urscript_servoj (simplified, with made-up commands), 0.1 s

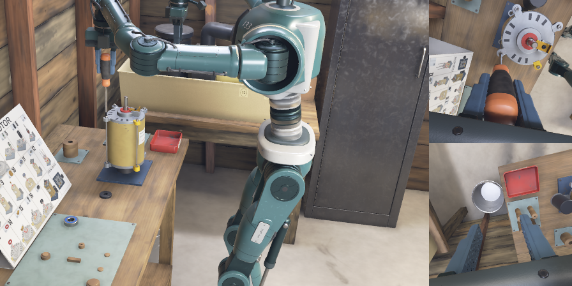R joints 119 69 -105 118 104 -97 48, 375 -305 384, -1 -1 -100, -1 100 -1, 50. L joints 89 14 -73 72 83 -105 154, 532 52 371, 1 0 -100, -99 -12 -1, 29. Torso joints 484. Base. Camera 67 1611 921, 7 -90 -43, -99 -11 7
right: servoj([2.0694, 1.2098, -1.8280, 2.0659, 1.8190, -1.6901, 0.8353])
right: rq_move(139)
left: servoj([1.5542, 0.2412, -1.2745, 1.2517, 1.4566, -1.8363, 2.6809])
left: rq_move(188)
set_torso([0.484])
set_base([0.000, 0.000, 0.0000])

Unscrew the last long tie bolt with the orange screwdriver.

right: servoj([2.0790, 1.2075, -1.8220, 2.0616, 1.8292, -1.7016, 0.8353])
left: servoj([1.6012, 0.2471, -1.3105, 1.2524, 1.5020, -1.8241, 2.4783])
left: rq_move(253)
set_torso([0.479])
